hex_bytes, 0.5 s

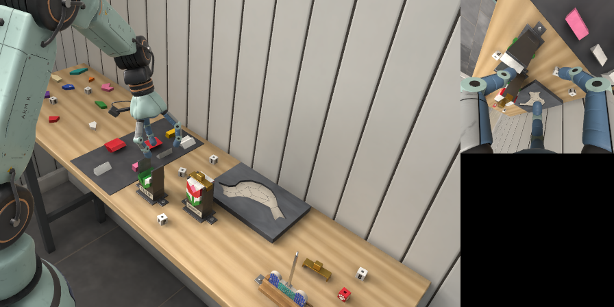R -136 691 916, 27 94 -21, 50 6 87, 74, tips 0 -45 146, 39 23 147, -39 23 147. Base. Camera 820, 5 61 79, 100 -8 0

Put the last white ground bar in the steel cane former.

86CCC57668016DEC287A3800800800800800800800800800800800800
